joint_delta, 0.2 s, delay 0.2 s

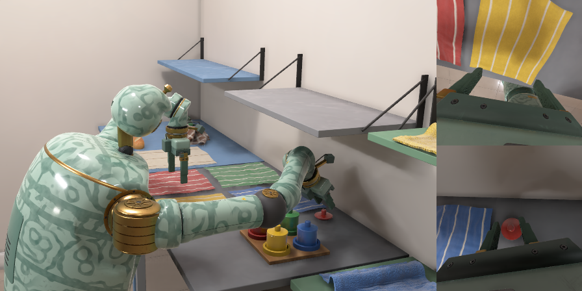R joints 110 4 -77 54 -144 76 17, 811 3 834, 62 19 -76, 26 -97 -3, 40. L joints 147 57 -90 135 163 -119 120, 399 210 913, 0 0 -100, 0 -100 0, 110. Torso joints 92. Base. Camera -66 -1205 1408, 38 89 -26, 92 -39 1

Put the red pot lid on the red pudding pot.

R484499495500491484511500 B500500500
